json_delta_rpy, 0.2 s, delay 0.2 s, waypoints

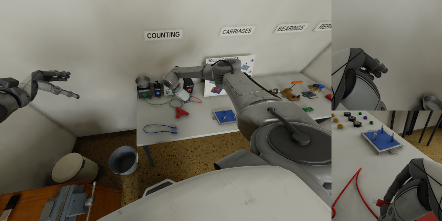R 628 -401 60, 26 -34 -90, -90 -43 -10, 0, tips 18 40 122, 19 62 124, 7 49 68, -11 47 60. L 617 199 388, 36 -69 -63, -93 -27 -24, 104, tips 9 10 133, 25 -112 135, 7 -113 135, -11 -113 131. Base. Camera 127 -28 677, 58 -23 -78, -37 -93 0

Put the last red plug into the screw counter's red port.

{"right": {"position": {"x": 17.9, "y": 1.4, "z": -1.9}, "rotation": {"roll": 0.2, "pitch": -0.6, "yaw": 10.0}, "thumb": {"thumb_x": 1.0, "thumb_y": 7.0, "thumb_z": -3.0}, "index": {"index_x": 2.0, "index_y": -8.0, "index_z": -4.0}, "middle": {"middle_x": 0.0, "middle_y": -0.8, "middle_z": 0.6}, "ring": {"ring_x": 0.0, "ring_y": 0.1, "ring_z": 0.0}}, "left": {"position": {"x": 0.0, "y": -0.3, "z": 0.0}}, "base": {"forward": -0.3, "left": 0.1, "turn_left": 0.0}}
